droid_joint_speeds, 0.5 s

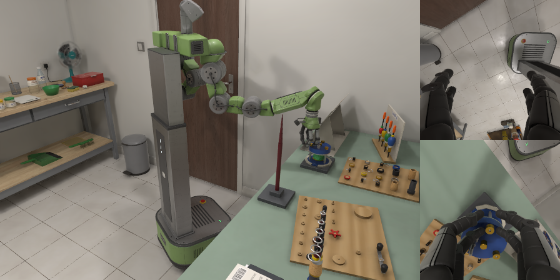R joints 44 11 62 37 57 -143 -64, 442 -549 129, 0 0 -100, 24 97 0, 20, tips 18 -18 147, 18 18 147, -18 18 147, -18 -18 147. L joints 99 -60 96 77 118 150 109, 37 472 124, 0 0 -100, 0 -100 0, 126, tips 18 74 147, 18 -74 147, -18 -74 147, -18 74 147. Torso joints 699. Base. Camera -688 -1599 820, 42 81 -41, 88 -48 -3

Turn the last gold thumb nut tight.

[0.01, 0.02, -0.03, 0.01, 0.02, -0.02, -0.20, 0.85, 0.000, 0.005, 0.001, 0.000, -0.004, -0.001, 0.000, -0.005, 0.000, 0.000, 0.005, 0.000, 0.00, 0.00, 0.00, 0.00, 0.00, 0.00, 0.00, 0.00, 0.000, 0.000, 0.000, 0.000, 0.000, 0.000, 0.000, 0.000, 0.000, 0.000, 0.000, 0.000, 0.000, 0.000, 0.000, 0.000]
